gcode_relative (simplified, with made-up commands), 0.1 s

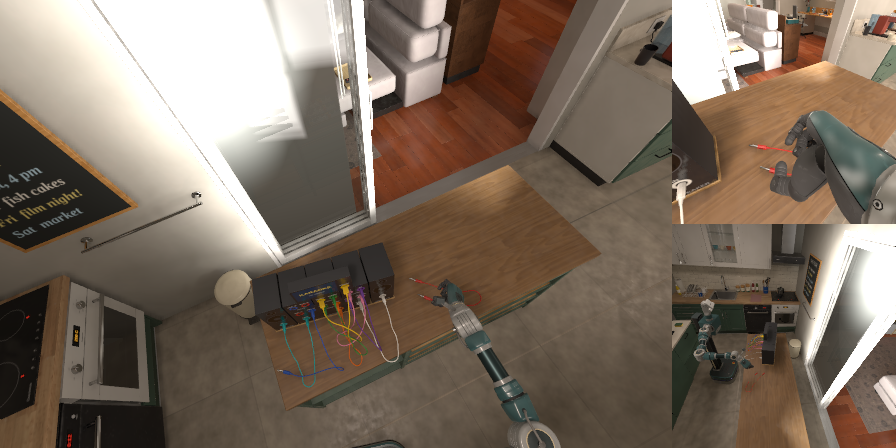R 667 -425 1028, 37 41 -83, 74 -67 0, 15, tips 17 26 106, 17 68 108, 6 43 74, -10 40 66, -21 39 59. Base. Camera 323 -138 2213, 54 2 -84, -18 -97 -14

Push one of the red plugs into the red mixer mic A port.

G91 G1 X2.6 Y-4.4 Z-22.4 A0.0 B0.0 C0.0 S14.6
